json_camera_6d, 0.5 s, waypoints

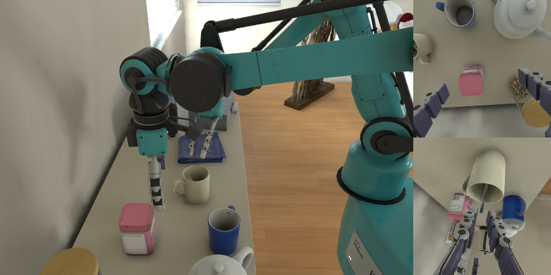R -24 39 891, -23 95 -19, 95 17 -28, 18. L -98 105 640, 1 84 54, 10 54 -84, 116. Camera 677, -1 -84 -54
{"right": {"position": [-0.024, 0.039, 0.891], "rotation": [0.230, 0.244, 0.942, 0.946, 0.173, -0.276], "gripper": 0.018}, "left": {"position": [-0.098, 0.105, 0.640], "rotation": [0.995, -0.063, 0.083, 0.104, 0.536, -0.838], "gripper": 0.116}}

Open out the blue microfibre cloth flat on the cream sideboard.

{"right": {"position": [-0.042, 0.023, 0.942], "rotation": [0.674, 0.052, 0.737, 0.717, 0.194, -0.670], "gripper": 0.018}, "left": {"position": [-0.098, 0.105, 0.640], "rotation": [0.995, -0.063, 0.083, 0.104, 0.535, -0.838], "gripper": 0.116}}
